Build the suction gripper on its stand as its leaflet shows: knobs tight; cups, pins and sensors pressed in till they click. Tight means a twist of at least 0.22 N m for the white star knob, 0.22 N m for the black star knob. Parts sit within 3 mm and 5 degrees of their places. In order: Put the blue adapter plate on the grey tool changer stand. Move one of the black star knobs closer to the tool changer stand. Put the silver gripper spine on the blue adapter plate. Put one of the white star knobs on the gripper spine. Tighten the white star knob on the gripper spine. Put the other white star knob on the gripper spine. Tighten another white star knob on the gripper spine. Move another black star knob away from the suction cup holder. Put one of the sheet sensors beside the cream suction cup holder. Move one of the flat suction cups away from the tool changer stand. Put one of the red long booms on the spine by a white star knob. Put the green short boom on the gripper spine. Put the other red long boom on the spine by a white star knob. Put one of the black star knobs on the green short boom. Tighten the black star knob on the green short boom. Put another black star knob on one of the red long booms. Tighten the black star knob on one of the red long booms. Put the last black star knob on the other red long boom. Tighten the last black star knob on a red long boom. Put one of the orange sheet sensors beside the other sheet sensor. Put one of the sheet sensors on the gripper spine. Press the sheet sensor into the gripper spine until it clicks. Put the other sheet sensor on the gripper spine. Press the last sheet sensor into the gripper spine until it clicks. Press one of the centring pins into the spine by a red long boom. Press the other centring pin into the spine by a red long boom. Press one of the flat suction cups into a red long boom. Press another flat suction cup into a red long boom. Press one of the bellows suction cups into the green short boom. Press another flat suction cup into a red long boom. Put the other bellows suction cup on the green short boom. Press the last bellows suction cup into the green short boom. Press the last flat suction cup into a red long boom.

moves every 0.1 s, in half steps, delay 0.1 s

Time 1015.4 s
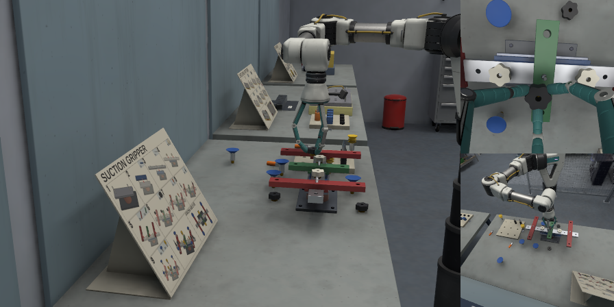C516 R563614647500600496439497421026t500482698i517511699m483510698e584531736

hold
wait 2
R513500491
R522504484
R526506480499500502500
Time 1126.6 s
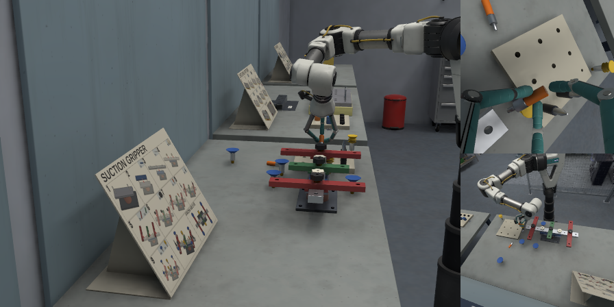C516 R580622713511581557593472523023t500486700i522513700m488508701e597541754

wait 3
R503498499
hold
hold
R500496487e493490492
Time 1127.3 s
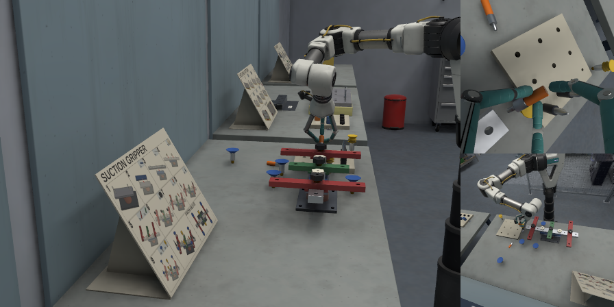C516 R580622713511581557593472522023t500486700i522513700m488508701e597541754

R497494474499500502500e487484486
R497490471489500504500e496468498
R497486479479500505500e518462522
R502480487467502508500
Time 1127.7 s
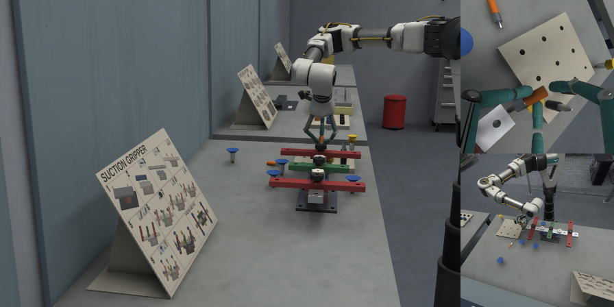C516 R579622710510583555594473523023t500486700i522513700m488508701e595539752

R502478492460502509500
R502480492455500509500
R500484491455500509500
R500486491462500508500
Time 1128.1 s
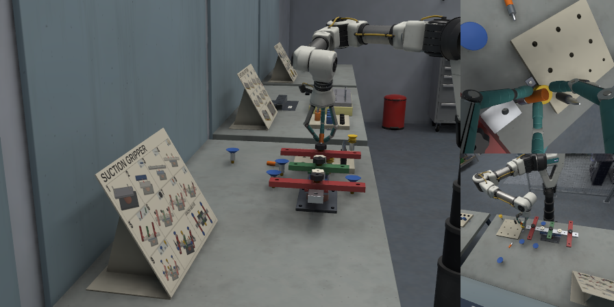C516 R579620707506594535595483528023t500486699i522513700m488508701e603534762

R502490492470500505500
R502490492475500505500
R502492492475500505500
R502494492475500505500
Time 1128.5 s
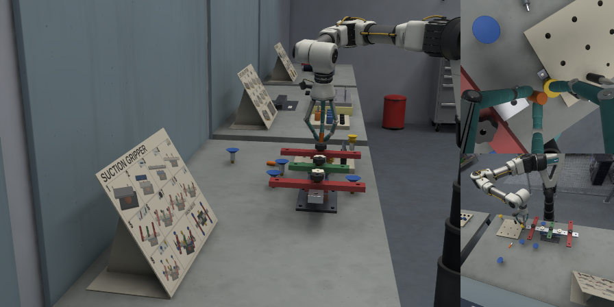C516 R579619705503598517595492530023t500487699i522513700m488507701e614534770

R502496492477500506500
R500498491479500505500
R500498487483500503500
R498500481488500501500
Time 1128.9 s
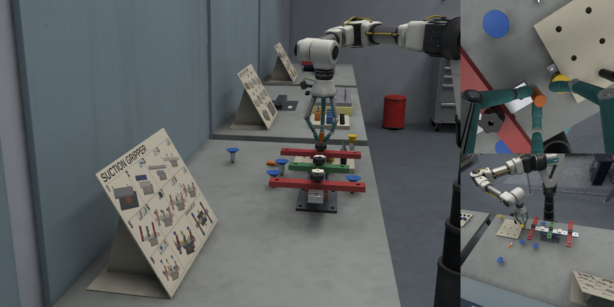C516 R578618703500600504595498531022t500487699i522513700m488506701e621535775

R499500479
R500494487t500495502m500504501
R502484496
R504470505
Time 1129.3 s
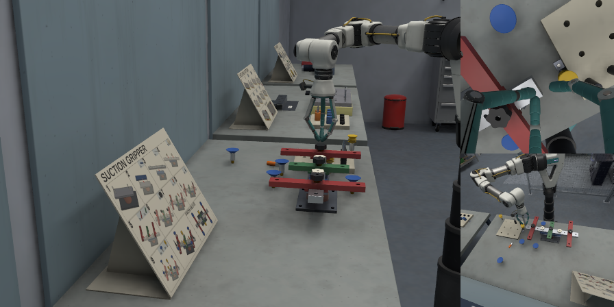C516 R578618700500600501595499531016t500489699i523513700m493502699e622535775

R504462505m499502500
R504468502
hold
hold
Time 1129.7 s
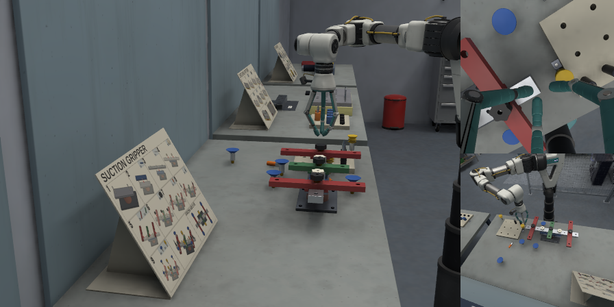C516 R578613701500600501595500531019t500487700i523513700m492504699e623534776

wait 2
Rt500496499i495497500m495503500
Rt500490502
Rt500490502i495497500m495503500
Rt500490502i495497500
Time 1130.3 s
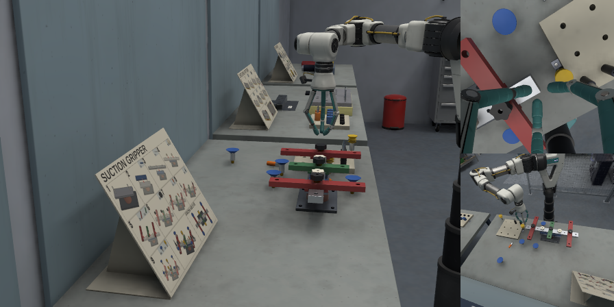C516 R578613701500600501595499531022t500482700i519511700m489507699e623534776

Rt500490502
Rt500490502i497498500
Rt500490501
Rt500490501
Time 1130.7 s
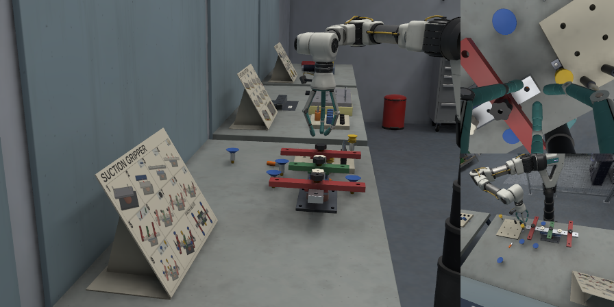C516 R578613701500600501595499531030t500469703i514508700m486508699e623534776

Rt500489501
Rt500489501
Rt500489500
Rt500489500
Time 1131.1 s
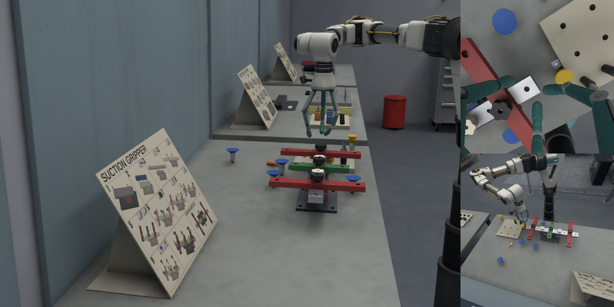C516 R578613701500600501595499531038t500455704i514508700m486508699e623534776

Rt500489500
Rt500489500
R516498499t500489499
R540502500499498502500t500489499
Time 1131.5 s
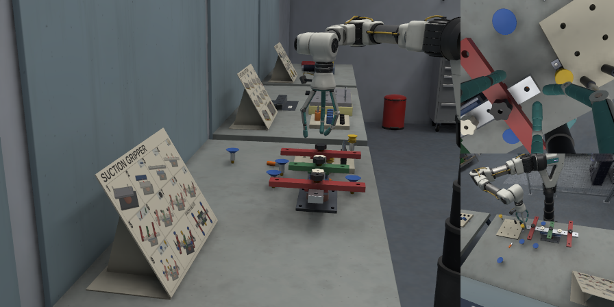C516 R578613701500600501595499531048t500441704i514508700m486508699e623534776

R573504501499494502500t500489499
R603508501498490504500t500489498
R619514500500488504500t500490498
R621524496498488504500t500492499
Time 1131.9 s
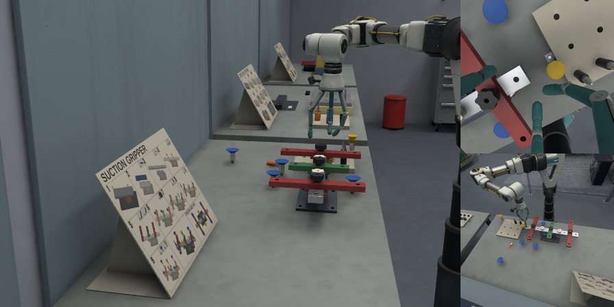C516 R587614701499600500594501533057t500426703i514508700m486508699e629535779

R606540494499488502500
R578558492499490502500t500496500
R550572494499490502500t500495499
R529578497499492502500t500495499
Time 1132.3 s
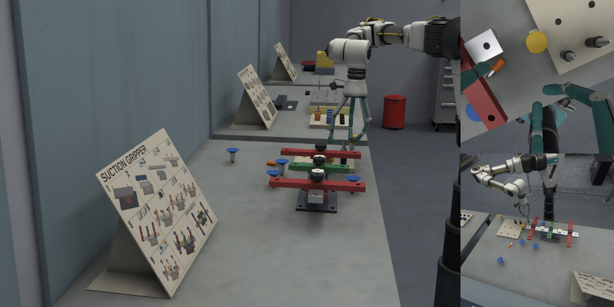C516 R605620701497600499592503540063t500418702i514508700m486508699e638536783

R517576497499492502500t500495499
R512570499499492502500
R505566498499494502500t500497500
R504564497499494502500t500497500
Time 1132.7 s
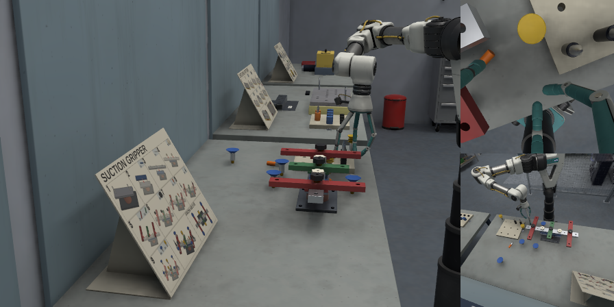C516 R608633701496600499590504544067t500412701i514508700m486508699e637538783

R504560497499494502500t500497500
R504554497t500496499
R503540499499496502500t500496499
R503524499t500496499
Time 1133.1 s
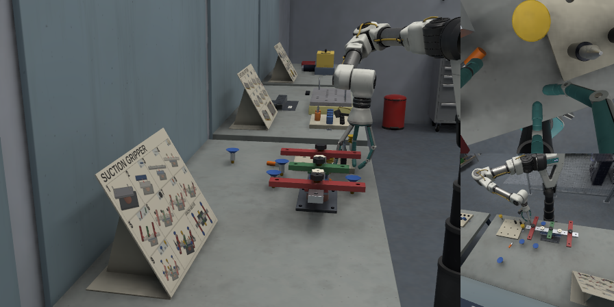C516 R608644701495600498588505547070t500408700i514508700m486508699e634540781

hold
hold
hold
hold
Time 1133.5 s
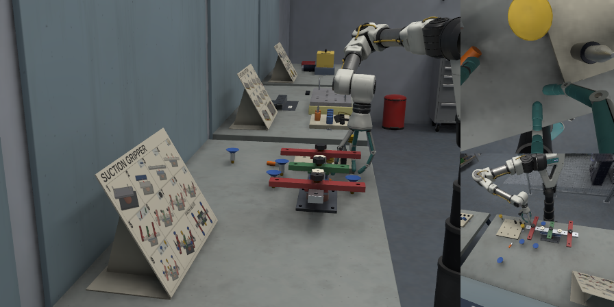C516 R608647701495600498588505548072t500404699i514508700m486508699e633540781

R492500494
R483504489
R476506486
R476506486
R480504487
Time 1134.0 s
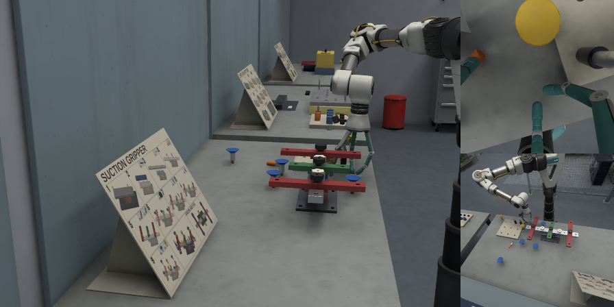C516 R606648700495600498588505548072t500404699i514508700m486508699e631541780

R483506489e483496494
R488506492e489496495
R490508493
R494508495
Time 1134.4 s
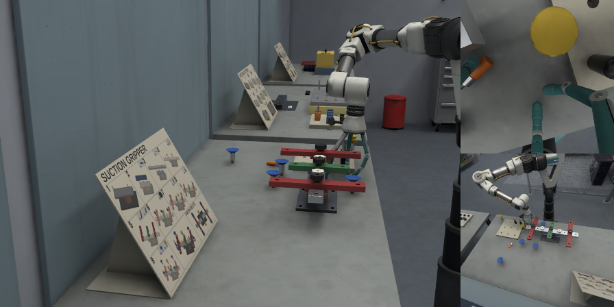C516 R602649698495600498588505548072t500404699i514508700m486508699e627541778

R497510496
R504506497501498498500
R513502497502498496500
R519500498503500495500
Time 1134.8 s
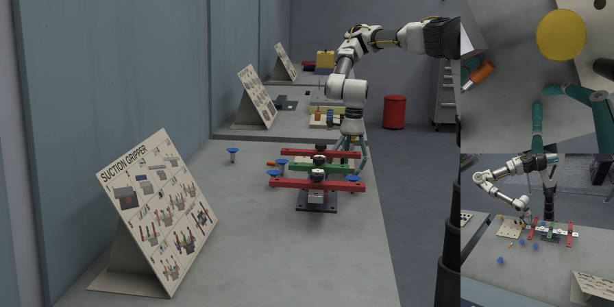C516 R601651698495600498588505548072t500404699i514508700m486508699e625542777

R521498499
R522498500
R522498500t500501501
R524498501
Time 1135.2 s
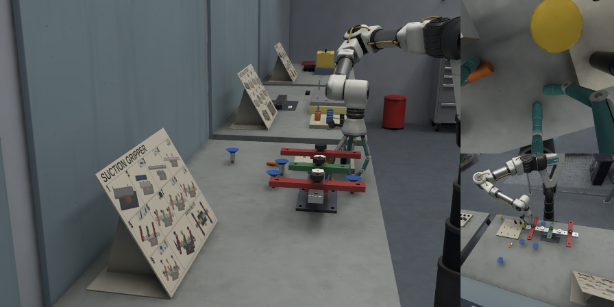C516 R604651698498600499588503548073t500403699i514508700m486508699e625542777

R524498501
R524498501
R522498500t500500499
R516498499
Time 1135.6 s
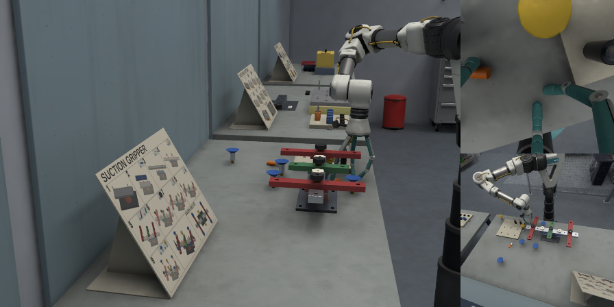C516 R608651698498600499588503548072t500404700i514508700m486508699e627542778

hold
hold
hold
hold
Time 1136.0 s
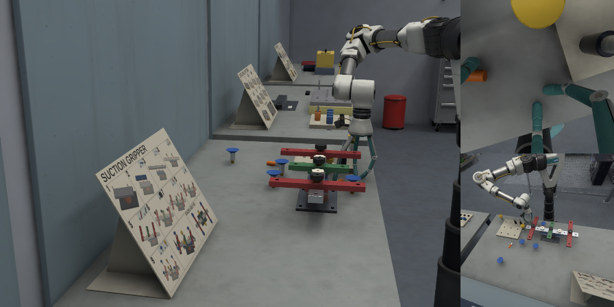C516 R609651698498600499588503548072t500404699i514508700m486508699e627542778

hold
hold
R507488495498498504500
R513480493496498507500
